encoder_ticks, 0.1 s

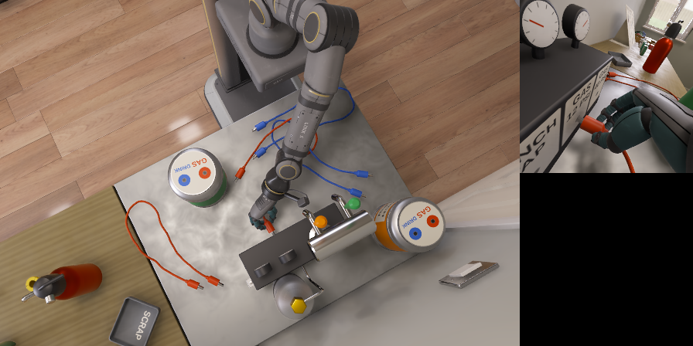R joints -8 44 -37 107 -62 7 146, 518 -258 65, 44 0 -90, 0 -100 0, 10, tips 12 25 104, 19 50 105, 4 46 105. Torso joints 549. Base. Camera 553 -295 1146, -15 8 -99, 46 89 0
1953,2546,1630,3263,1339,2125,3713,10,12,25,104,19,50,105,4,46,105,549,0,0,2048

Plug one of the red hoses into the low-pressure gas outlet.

1978,2547,1666,3236,1350,2147,3693,0,18,63,83,16,26,92,5,31,97,549,0,0,2048
